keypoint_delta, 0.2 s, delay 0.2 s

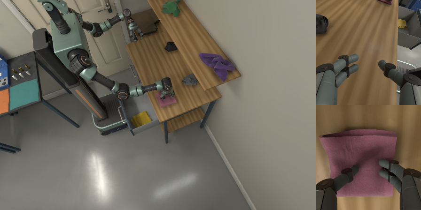R -3 1319 721, 1 100 9, 94 -4 35, 40, tips 0 -28 145, 12 29 147, -12 29 147. L -260 1234 1298, 35 68 -64, -81 -12 -57, 39, tips 0 29 146, 12 -28 146, -12 -28 146. Base. Camera 2148, -6 90 44, 100 6 0

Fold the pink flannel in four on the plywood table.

R500504499493499499502500502t500497501i500500500m500498500 L501500500496500497503501502t500500500i500500500m500500500 B483500500
